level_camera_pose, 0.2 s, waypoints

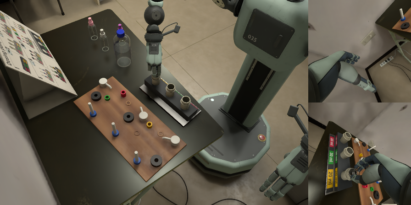R 19 715 627, 1 100 0, -3 0 -100, 18, tips 13 22 105, 20 53 106, 5 54 106, -8 35 50. L 310 611 194, 0 100 0, 73 0 69, 81, tips 13 10 103, 18 -89 104, 3 -89 105, -11 -90 102. Base. Camera 827, 1 83 56, 100 -1 0
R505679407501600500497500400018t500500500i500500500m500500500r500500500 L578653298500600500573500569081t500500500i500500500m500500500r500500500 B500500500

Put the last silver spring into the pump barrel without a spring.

R505679407501600500497500400020t500499500i500501500m500501500 L577653298
